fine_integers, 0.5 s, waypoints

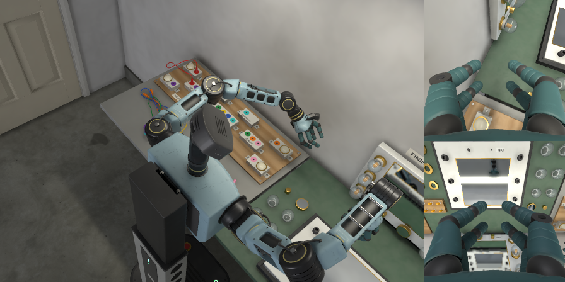R 322 -463 388, 0 1 -100, 0 100 1, 20, tips 19 -18 131, 19 18 131, -19 18 131, -19 -18 131. L 627 -99 229, 27 -69 -67, -93 -37 0, 38, tips 19 27 131, 19 -27 131, -19 -27 131, -19 27 131. Base. Camera -434 -530 1500, 44 43 -79, 76 -65 7
32173,-46281,38761,6,-31407,-91,2008,1858,-1794,13127,1857,1834,13119,-1857,1834,13119,-1857,-1834,13120,62745,-9854,22862,20806,-14172,9254,3750,1851,2697,13131,1857,-2674,13112,-1857,-2665,13089,-1857,2679,13091,0,0,0

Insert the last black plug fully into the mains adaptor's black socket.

32255,-45881,38897,6,-31409,-18,2007,1858,-1814,13133,1857,1857,13136,-1857,1857,13136,-1857,-1857,13136,62812,-9441,22779,20779,-14136,9263,3751,1851,2739,13127,1857,-2740,13108,-1857,-2697,13095,-1857,2765,13140,272,9462,365
